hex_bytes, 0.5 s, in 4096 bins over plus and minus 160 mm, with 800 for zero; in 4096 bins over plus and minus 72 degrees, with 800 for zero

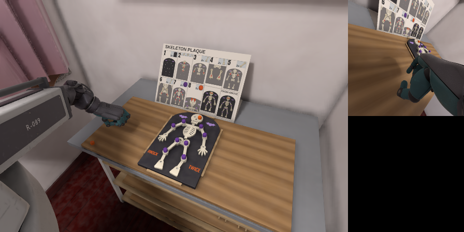R -266 553 587, 2 100 1, 98 -2 19, 9, tips 18 28 104, 18 67 105, 6 36 87, -9 32 78, -18 32 70. Base. Camera 1382, -4 66 75, 100 6 0

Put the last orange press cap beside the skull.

6A530494E801807999E71800800800800800800800800800800800800800800800800800800
